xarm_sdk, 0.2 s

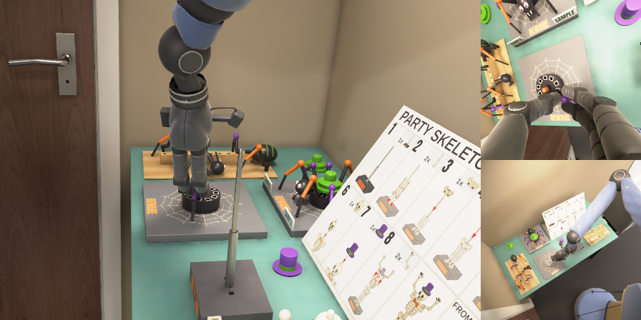R 646 -277 898, 33 14 -93, -80 -49 -35, 0, tips 0 -11 177, 15 11 179, -15 12 178. Base. Camera 20 -826 1276, 75 55 -37, 61 -79 8
arm.set_servo_cartesian([646.1, -277.1, 898.0, -159.2, -2.7, -59.3])
arm.set_gripper_position(1)
arm.move_thumb(0.0, -11.5, 177.1)
arm.move_index(15.2, 10.6, 178.8)
arm.move_middle(-15.2, 11.9, 178.5)
base.move(0.0, 0.0, 0.0)

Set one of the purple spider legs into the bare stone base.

arm.set_servo_cartesian([646.0, -277.4, 897.7, -159.2, -2.7, -59.3])
arm.set_gripper_position(0)
arm.move_thumb(0.0, -9.0, 176.3)
arm.move_index(15.2, 8.8, 178.0)
arm.move_middle(-15.2, 9.9, 177.6)
